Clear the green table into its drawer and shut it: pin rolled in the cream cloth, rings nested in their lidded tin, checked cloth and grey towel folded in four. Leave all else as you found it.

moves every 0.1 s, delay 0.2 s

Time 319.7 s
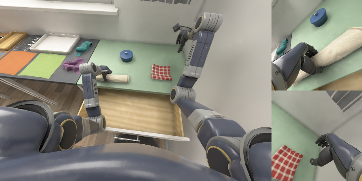C560 R570591383502599514512486598060t515509624i521584625m504584625r487584622l473587609e557600299 L445643364500600500487500401041t515487625i521431626m504431626r488431622l472397603e447629271 E507560

Lt500498500i500508499m500507499r500506500
Lt500498500i500507499m500507499r500506499
Lt500498500i500508499m501507499r500507499
Li500508499m501507499r500506499
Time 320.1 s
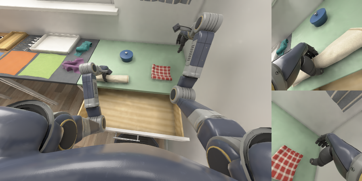C560 R570591383502599514512486598060t515509624i521584625m504584625r487584622l473587609e557600299 L445643364500600500487500401041t515492624i521437626m503437626r488437622l472397603e447629271 E507560

Lt500496500i500507499m500507499r500506500
Lt500497500i500508499m500507499r500506500
Li500503499m500507499r500506499
Lm500507499r500507499
